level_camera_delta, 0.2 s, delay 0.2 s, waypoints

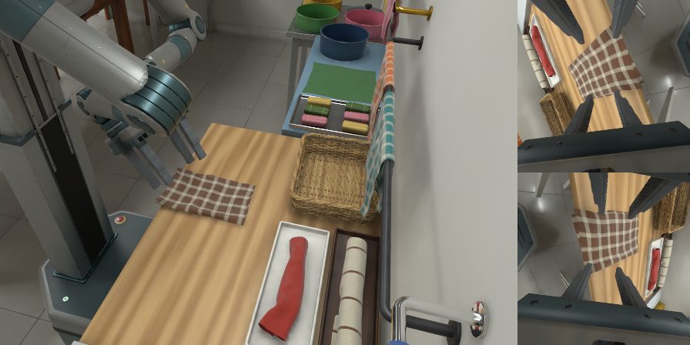R -236 729 771, 56 78 -28, 66 -63 -41, 55. L -159 729 877, 51 78 -37, -66 63 41, 48. Base. Camera 1616, 2 67 75, 100 -3 0

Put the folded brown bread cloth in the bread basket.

R487518503496471489507 L439519501495470489505 B500499500
